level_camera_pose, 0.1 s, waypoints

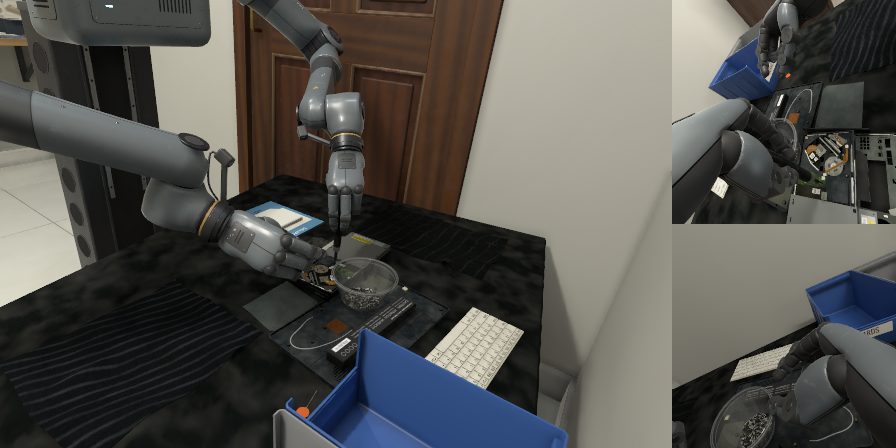R -17 323 556, 72 50 48, 56 -1 -83, 8, tips 16 29 123, 25 64 125, 6 44 75, -13 40 67. L 28 342 715, 5 100 -2, -5 2 100, 8, tips 16 -34 123, 24 -57 124, 6 -59 124, -14 -43 56. Base. Camera 960, 3 44 90, 100 -7 0
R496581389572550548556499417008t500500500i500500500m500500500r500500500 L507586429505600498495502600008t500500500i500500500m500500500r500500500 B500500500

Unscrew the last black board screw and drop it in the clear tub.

Rt500500501i500499500 L507586429507600500454503589000t506465483i499518491m500519489
